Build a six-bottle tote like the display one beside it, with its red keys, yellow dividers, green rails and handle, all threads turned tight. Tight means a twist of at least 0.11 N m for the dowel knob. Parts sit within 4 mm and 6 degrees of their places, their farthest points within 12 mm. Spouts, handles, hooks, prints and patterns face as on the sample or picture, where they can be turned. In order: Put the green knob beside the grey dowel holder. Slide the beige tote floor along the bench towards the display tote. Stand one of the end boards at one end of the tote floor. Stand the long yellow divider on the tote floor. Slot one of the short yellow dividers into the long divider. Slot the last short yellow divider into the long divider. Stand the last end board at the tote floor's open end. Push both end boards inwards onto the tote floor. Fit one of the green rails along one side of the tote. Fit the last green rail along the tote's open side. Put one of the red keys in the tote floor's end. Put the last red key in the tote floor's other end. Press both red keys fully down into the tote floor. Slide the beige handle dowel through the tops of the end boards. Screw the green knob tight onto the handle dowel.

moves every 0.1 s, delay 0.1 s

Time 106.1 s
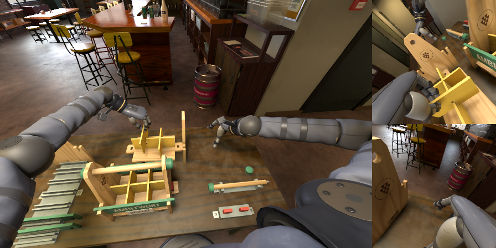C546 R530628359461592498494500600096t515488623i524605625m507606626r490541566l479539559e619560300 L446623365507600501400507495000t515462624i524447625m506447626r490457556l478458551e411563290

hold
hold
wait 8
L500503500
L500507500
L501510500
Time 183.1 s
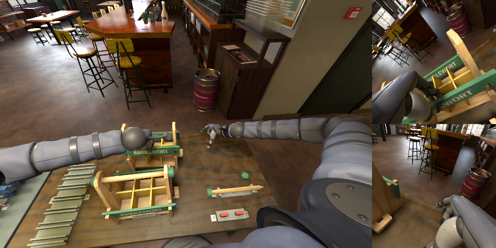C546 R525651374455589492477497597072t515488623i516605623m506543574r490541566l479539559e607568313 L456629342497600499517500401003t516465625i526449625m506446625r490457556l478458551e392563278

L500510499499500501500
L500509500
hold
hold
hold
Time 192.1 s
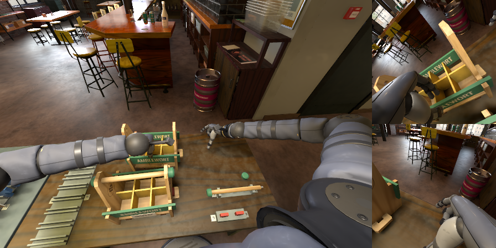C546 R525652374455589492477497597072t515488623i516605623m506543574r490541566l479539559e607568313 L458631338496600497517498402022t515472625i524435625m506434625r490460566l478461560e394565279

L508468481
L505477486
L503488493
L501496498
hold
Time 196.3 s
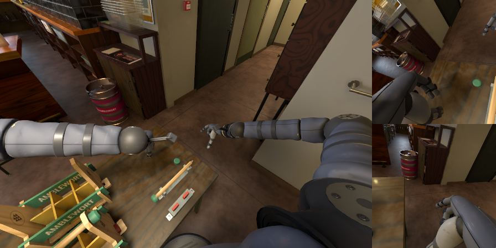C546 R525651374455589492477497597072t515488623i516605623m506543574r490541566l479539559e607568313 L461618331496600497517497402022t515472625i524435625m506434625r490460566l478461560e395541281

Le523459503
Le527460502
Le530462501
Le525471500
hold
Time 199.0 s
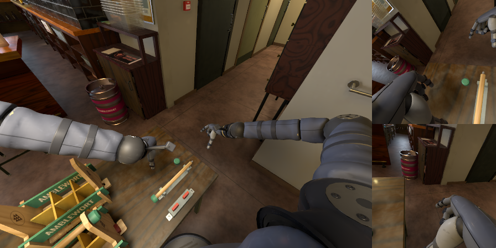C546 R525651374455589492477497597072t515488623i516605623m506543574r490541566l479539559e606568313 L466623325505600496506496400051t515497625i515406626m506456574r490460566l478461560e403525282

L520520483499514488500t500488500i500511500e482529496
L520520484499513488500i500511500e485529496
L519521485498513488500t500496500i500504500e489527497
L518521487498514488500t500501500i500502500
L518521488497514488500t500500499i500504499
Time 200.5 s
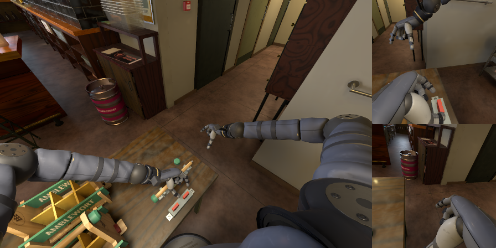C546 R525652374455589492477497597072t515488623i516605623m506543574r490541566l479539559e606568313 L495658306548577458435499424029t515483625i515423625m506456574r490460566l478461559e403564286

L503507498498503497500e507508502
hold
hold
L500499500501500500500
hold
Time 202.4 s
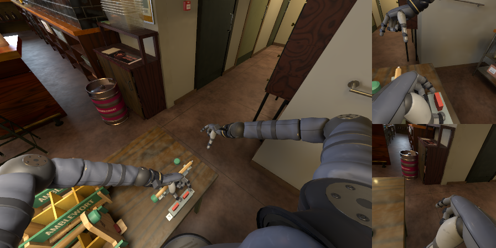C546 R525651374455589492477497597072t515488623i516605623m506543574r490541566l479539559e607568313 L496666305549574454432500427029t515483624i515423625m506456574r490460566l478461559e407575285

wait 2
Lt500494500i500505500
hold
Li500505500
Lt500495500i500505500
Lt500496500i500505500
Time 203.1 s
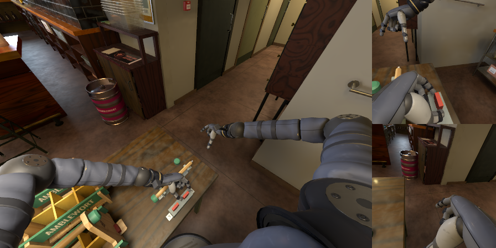C546 R525651374455589492477497597072t515488623i516605623m506543574r490541566l479539559e607568313 L496666305549574454432500427021t515478625i515428626m506456574r490460566l478461559e407575285

Lt500496500i500506500
Lt500500499i500501500
Lt501488497i502512497m500500499r500500499l501500499
Lt502475492i503524492m500500497r500500497l501500497
Lt503465486i505534485
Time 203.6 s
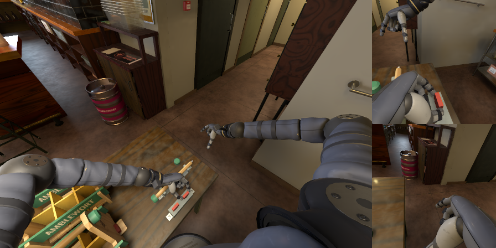C546 R525651374455589492477497597072t515488623i516605623m506543574r490541566l479539559e607568313 L496666305549574454432500427016t515475624i516432625m506456573r490460565l479461559e407575285

Li505533486m500500497r500500497
Lt504466487i506533486m500500497r500500497l501500498
Li504534485m500500497l501499498
Lt505467487m500500497r500500497l500500498
Li506533486m500500497r500500497l500500498
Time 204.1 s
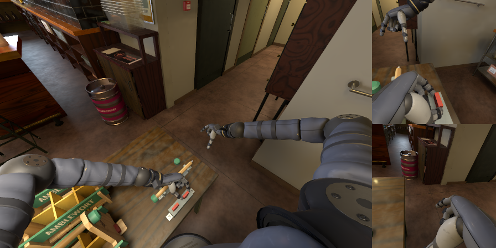C546 R525651374455589492477497597072t515488623i516605623m506543574r490541566l479539559e607568313 L496666305549574454432500427014t515473624i515432625m506456568r490460561l479460555e407575285

hold
Lm500500497r500499498l500499498
hold
hold
Lm500499498r500499499l500499499
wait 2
Lr499499499l500499499
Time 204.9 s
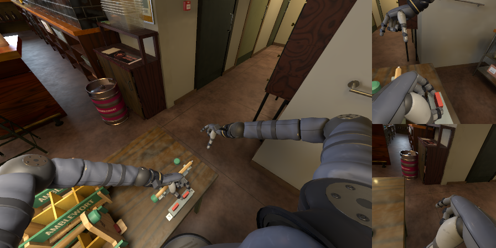C546 R525651374455589492477497597072t515488623i516605623m506543574r490541566l479539559e607568313 L496666305549574454432500427015t515473624i516432625m506455563r490458557l478458551e407575285

hold
hold
Lr500499499
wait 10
Lt506466487
R498498497500499500500t500505501i500487502 L500496500
R492491488499495500500t500512501i500481502 L500483500
R485484479498490500500t500513501 L496471500
R480480471498485500500t500513500i500487500 L485463501501499500500
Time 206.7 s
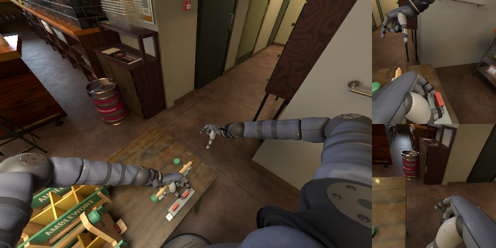C546 R523650371455589490474498597061t515493624i516594625m506543574r490541566l479539559e607566313 L496663305549574454432500427014t517473624i516432625m506455563r490457556l478458551e406572285

R478481465498482500500t500512500i500489500 L473461502
R478484464497481501500t500513500i500495500 L464461503501498500500t502467487
R480488466496481501500t500511500i500495500e490478512 L460464503502498500500
R482492468497481500500t500504500i500495500e493488508 L458466503502498500500
R483495469497481500500t500501500i500498500e496500504 L458468503501498500500
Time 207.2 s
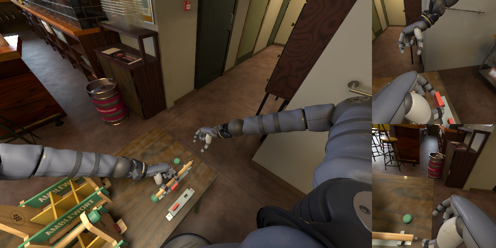C546 R513641354460588473446502584034t515513624i516580625m506543574r490541566l479539559e605555317 L482644307550576458434502425014t517473624i516432625m506455563r490457556l478458551e393553281

R484498469497480501500t500502500i500497500e496509503 L457468502501498500500
R485499470497480501500t501512499i501489498m500500498r500500498l500500498 L456468501501498500500e474473469
R486500471497480501500t500502500i500498500m500501500r500499500l501500500 L454470500501498500500e472482464
R486501472497481501500i499504500m500500501r500500501l500500501 L452471499501497500500e473486461
R486504473497481501500r500500501 L452473498501497500500e474490458
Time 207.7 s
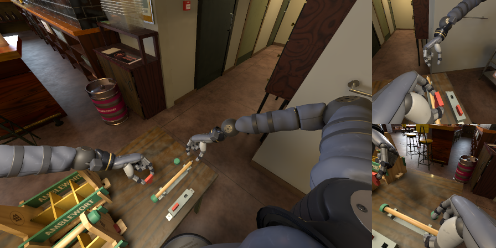C546 R505640337473586456420505559021t516521624i516570624m506543573r490540565l479539558e602558319 L458626308552577463438504422014t517473624i516432625m506455563r490457556l478458551e379537265

R487505474497480500500 L452474498501497500500e477496458
R489506476497480500500 L451476498501497500500e478501455
R489507477497481501500 L450477497501497500500e480506454
R489508477497481501500 L449479496501496500500e483512456
R489508477497481500500 L449480495501496500500e487514460
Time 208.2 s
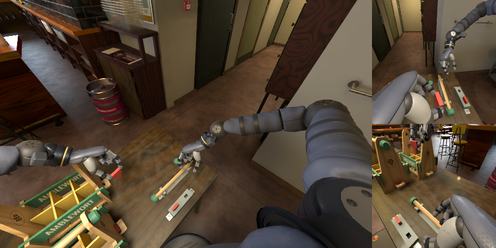C546 R499642323490583445404506527029t515516624i515577625m506543575r490540566l478539560e594564324 L432613306554578468443506418014t517473624i516432625m506455563r490457556l478458551e367536241

R489508479497481500500 L448483493501496500500e490516462
R489509480497481500500 L448484493501496500500e493514466
R489510480497481501500 L447486492501495500500e496509473
R490511481497481501500 L447488492501495500500t501467487e498504477
R491511481497481500500 L447490491501494500500
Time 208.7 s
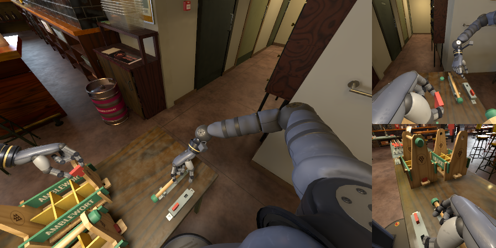C546 R494647311510580440401506491029t515516624i515577625m506543575r490540566l478539560e581571330 L404603303556579475450508414014t517473624i516432625m506455563r490457556l478458551e362543221

R490510482498481500500 L447491490500494500500
R490511482498481500500 L447495488500493499500
R490511483497481501500 L447497487501493499500
R490512483497481501500 L447500486500492499500
R490512484497481500500 L447503485500491499500
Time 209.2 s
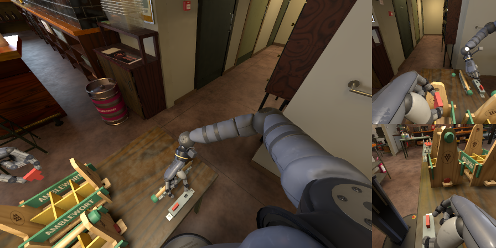C546 R490653301531577444410504456029t515516624i515577625m506543575r490540566l478539560e564579333 L375599297560578483462510408014t515473624i516432625m506455563r490457556l478458551e362545213

R491512485498482500500e463510499 L448507484500490499500
R492511486498483500500e465508498 L449510483500489499500
R493509490498486500500 L451515481500488499500
R496507493498490500500 L453520480499486499500
R498503496 L458525479499484498500
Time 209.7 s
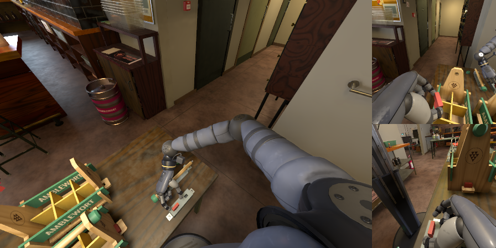C546 R486659294547574453429501430029t515516624i515577625m506543575r490540566l478539560e546585332 L347604288564577496481511402014t515473624i516432625m506455563r490457556l478458551e362549214

L464530479499483498500
L472534479498482498500
L481537480498481498500
L491538481498481498500t504467487i505534485
L499539484498481499500
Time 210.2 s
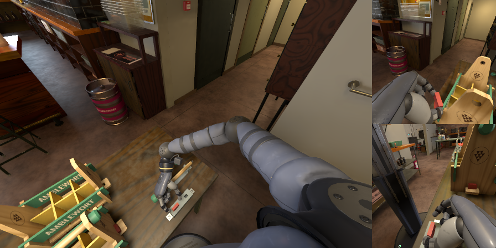C546 R485660293549574454431500427029t515516624i515577625m506543575r490540566l478539560e543586331 L329620278565574515513508401014t515473624i516432625m506455563r490457556l478458551e362558213

L507539486498481499500
L514538488498481499500
R501500500500499500500 L521538490498481499500
L527538492497482499500
L531537493497482499500
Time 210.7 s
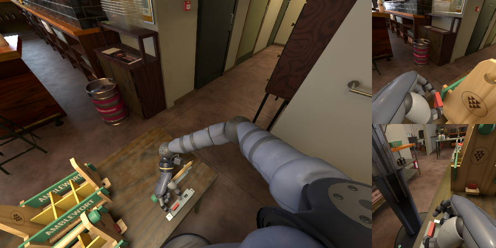C546 R485660293549574454432500427029t515516624i515577625m506543575r490540566l478539560e543586331 L334641272559573535547504412014t515473624i516432625m506455563r490457556l478458551e364558198

L532534495497483499500
L528527496498487500500t505467487
L521519498498491500500
L511510499499495500500
hold
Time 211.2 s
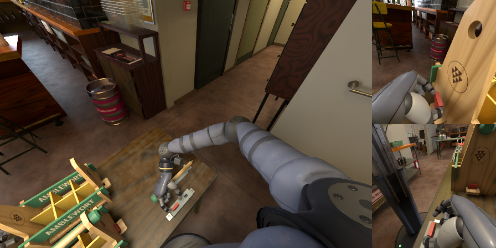C546 R485660293549574454432500427029t515516624i515577625m506543575r490540566l478539560e543586331 L348657270549574546568499427014t516473624i516432625m506455563r490457556l478458551e365559192

hold
R500500500 L500499500500500500500
L500499500
L500500501
L503503503500499500500
L506506505
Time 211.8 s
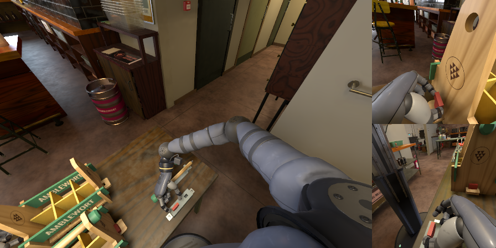C546 R485660293549574454432500427029t515516624i515577625m506543575r490540566l478539560e543586331 L349658270548574546570499428014t516473624i516432625m506455563r490457556l478458551e365559192

L505507504
L502507502e498502508
L500508500
L500508500
L501507499499500500500
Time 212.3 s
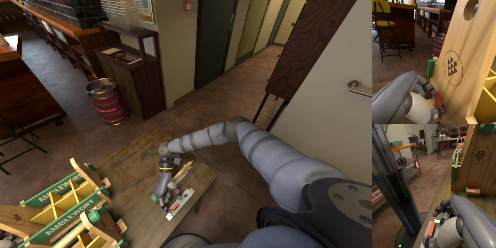C545 R485660293549574454432500427029t515516624i515577625m506543575r490540566l478539560e543586332 L350661271548574547570500429014t518473624i516432625m506455563r490457556l478458551e364560196

hold
hold
L500503500t501476492i503524491
L500501499500500500500t500493498i501507498
L500501499t500501500i500499500
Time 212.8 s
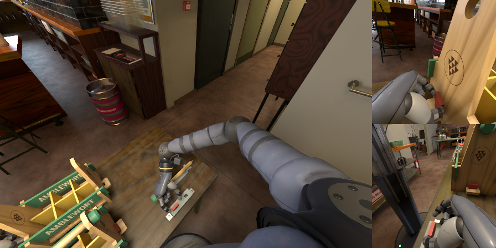C545 R485660293549574454432500427029t515516624i515577625m506543575r490540566l478539560e543586332 L350661271548574547570500429015t518474624i517432625m506455563r490457556l478458551e364560196

L500500500t500502500i500498500
L500493500498500501500t500503500i500497500
L500486499497501503500t500504500i500496500m500500501
L499483499497501504500t498506500i499495500m500501505r500503503l500500503
L500484499497500504500t497504500i498498500m500501506r500502506l500501504
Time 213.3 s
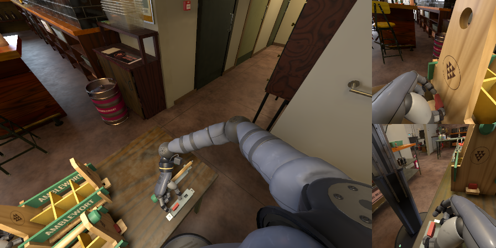C546 R485660293549574454432500427029t515516624i515577625m506543575r490540566l478539560e543586331 L350658271546576545570500428022t518478624i517427625m506455563r490458556l478458551e365558193

L500489500498500502500t497501500m500500506r500501505l501503506
Lm500500506r500500503l501502503
Lm500500505r500499504
Lm500500504l500500502
Lt499496500i500504500r500500504l500501503
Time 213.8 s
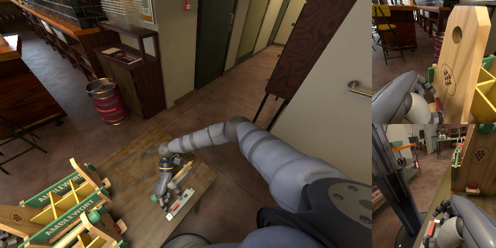C546 R485660293549574454432500427029t515516624i515577625m506543575r490540566l478539560e543586331 L350654271544579543570500428024t515480624i515426625m506456573r490459563l478460556e366555189

Li500505500
Lt500496500
Lt500496500i500505500
Lt500496500i500505500
Lt500496500i500505500
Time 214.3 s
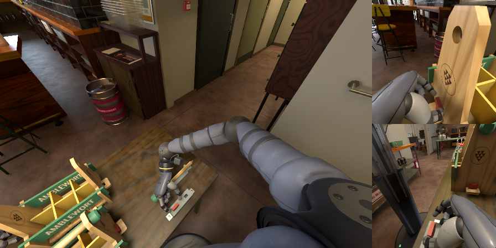C546 R485660293549574454432500427029t515516624i515577625m506543575r490540566l478539560e543586331 L350655271544579543570500428016t515475624i515432625m506456574r490460566l478461559e366556189

Lt500496500i500505500
Lt500496500i500505500
Lt500496500i500505500
Lt500496500i501505500
Lt500496500i501505500
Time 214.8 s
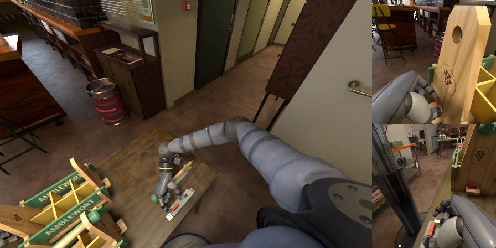C546 R485660293549574454432500427029t515516624i515577625m506543575r490540566l478539560e543586331 L350655271544579543570500428006t515469624i515439626m506456574r490460566l478461559e366556189

Lt500496500i501505500
Lt500496500i500505500
Lt500496500i500505500
Lt500496500i501505500
Lt500495500
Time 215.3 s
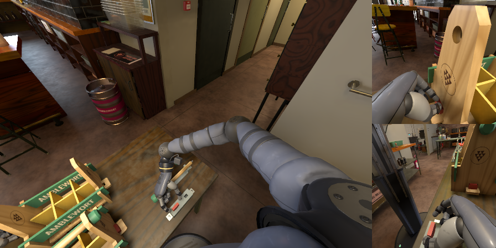C546 R485660293549574454432500427029t515516624i515577625m506543575r490540566l478539560e543586331 L350655271544579543570500428000t515463624i516446626m506456574r490460566l478461559e366556189

Lt500495500
Lt500495500
Lt500496498i500505498
Lt500495498i500506498m500500498r500500498l501499498
Lt500496498i500505498m500500497r500500497
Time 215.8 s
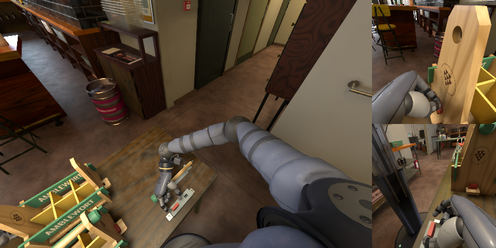C546 R485660293549574454432500427029t515516624i515577625m506543575r490540566l478539560e543586331 L350655271544579543570500428000t515461625i517450625m506456574r490460566l478461559e366556189

Lt500496499i500501500r500500498
L500501500m500501500
L501505500m500500501r500500501l500500501
L503509500t501494498i501503499r500500501
L502510500t501494498m500500498r500500499l500500499
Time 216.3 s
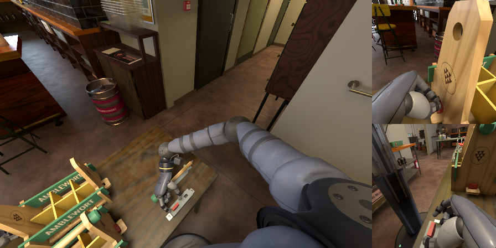C546 R485660293549574454432500427029t515516624i515577625m506543575r490540566l478539560e543586331 L350656271544579543570500428000t515461625i517450625m506456572r490460564l479460558e366556190

L501510499m500500497r500500497l500500498
L501513500t499492498i501505498
L500514501t499490497i501507497m500500498r500499498l500500498
L500517501t499491497i500505498m500500498r500499498
L499515502t500493498i500502499m500500499r500499499
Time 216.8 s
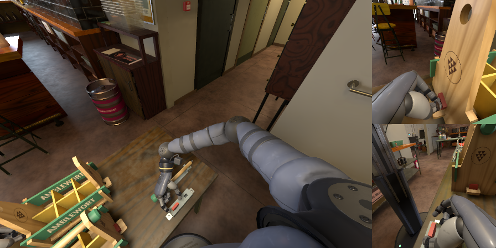C545 R485660293549574454432500427029t515516624i515577625m506543575r490540566l478539560e543586332 L350661270545579543570500428000t515462625i518452625m506456569r490459561l478460555e365558193

L500510501t500492498m500500501r500500501l501500501
L500507499m500500502
L501504499t500493499i500501500m500500502r500501502l500500502
L500500499t500494499i499500500m500500502r500501502
L500491501t500496499i499498500m500500503r500501502l500500502
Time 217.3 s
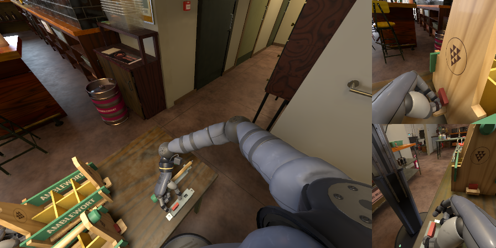C545 R485660293549574454432500427029t515516624i515577625m506543575r490540566l478539560e543586332 L350665270545579543570500428000t515461625i517450625m506456570r490459562l479460557e364561197

L499482500t501490497i501507498m500500502r500500501
L496479495m500500499r500499499l501500499
L493482492t501494498i501503499m500500499r500499499l500500499
L494490494t501494498i501504499m500500497r500499498l500500498
Lt501495498
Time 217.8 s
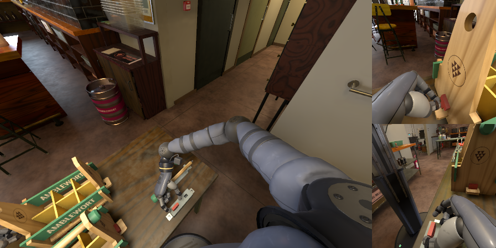C545 R485660293549574454432500427029t515516624i515577625m506543575r490540566l478539560e543586332 L348657268544579543570500428000t515459625i517448626m506456571r490459563l479460557e365557191

Lm500500498r500500498
Lm500500499l500500499
L501500500m500500499
L504501505
L506503511500501500500
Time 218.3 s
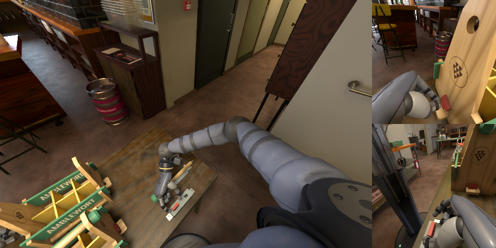C546 R485660293549574454432500427029t515516624i515577625m506543575r490540566l478539560e543586331 L348657268544579543570500428000t515460625i517449626m506456569r490459561l478460555e366556190

L506505511i501504498
L504507509
L503507505t500495498
L502507502t500496498i500503499
L501508501
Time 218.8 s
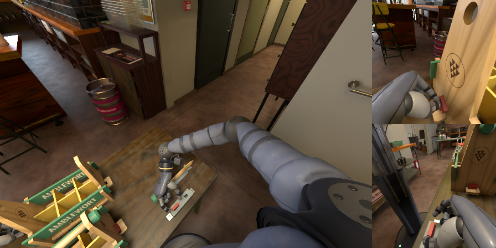C546 R485660293549574454432500427029t515516624i515577625m506543575r490540566l478539560e543586331 L350660272545579542569500428000t515459624i518448625m506456568r490459561l478460555e365559194

L501509500
L500509500
L499509500
L499508499
L499508498
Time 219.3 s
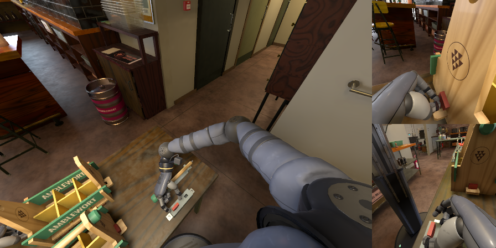C546 R485660293549574454432500427029t515516624i515577625m506543575r490540566l478539560e543586331 L350665272545579543569500428000t515460624i517448625m506456568r490459561l478460555e364561197

L499505499
L500500499
L501489500
L501479501
L496477497
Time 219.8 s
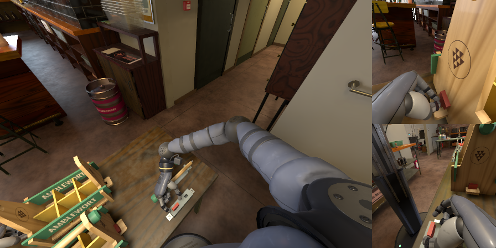C546 R485660293549574454432500427029t515516624i515577625m506543575r490540566l478539560e543586331 L350663272545579543569500428000t514459624i517448625m506456568r490459561l478460555e364562197

L492481492
L494490493t501497499i501503499
L498497498
hold
hold
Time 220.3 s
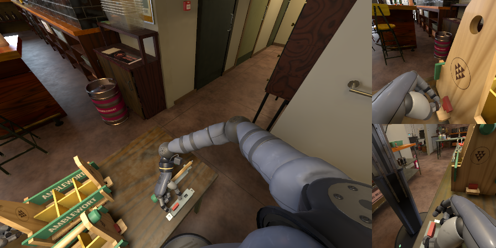C546 R485660293549574454432500427029t515516624i515577625m506543575r490540566l478539560e543586331 L347657270545579543569500428000t515460624i518448625m506456568r490459561l478460555e365557191

hold
hold
L505496502500501500500
L510493506t500497499
L511495508
L509500507
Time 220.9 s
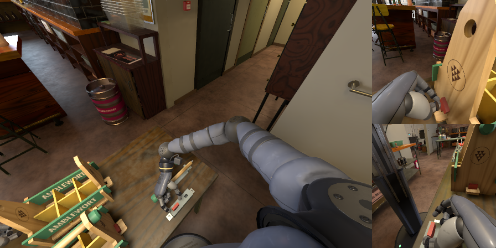C546 R485660293549574454432500427029t515516624i515577625m506543575r490540566l478539560e543586331 L350656271545579542569500427000t515460624i518448625m506456568r490459561l478460555e366556190

L505504504
L502507502
L499506502
L498505503
L498507503
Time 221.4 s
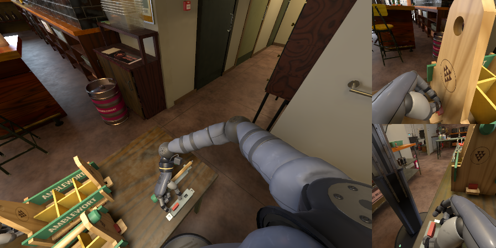C546 R485660293549574454432500427029t515516624i515577625m506543575r490540566l478539560e543586331 L352657274545578543569500427000t515461624i518450625m506456568r490459561l478460555e365557192

L498508503t500493498i500503499
L499508502t501488496i501509497m500500499r499499499l501499499
Lt501486495i502512495m500500497r499499498l501499498
L500508501r500500497
Lt500487496m500500497r500499497l500499498
